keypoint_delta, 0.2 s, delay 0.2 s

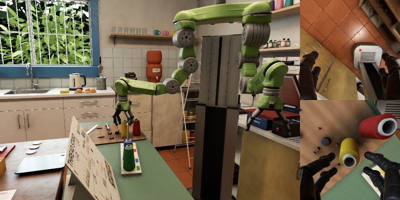R -167 385 1228, 0 100 -1, 90 -1 -44, 59, tips 18 -38 147, 18 38 147, -18 37 147, -18 -37 147. L 499 277 815, 0 100 0, -88 0 48, 126, tips 18 74 147, 18 -74 147, -18 -74 147, -18 74 147. Base. Camera 484, 0 18 98, 100 -1 0

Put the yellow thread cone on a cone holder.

R500500500517500492482500508t500507500i500493500m500493500r500507500 L500500500500500500500500500 B500500500
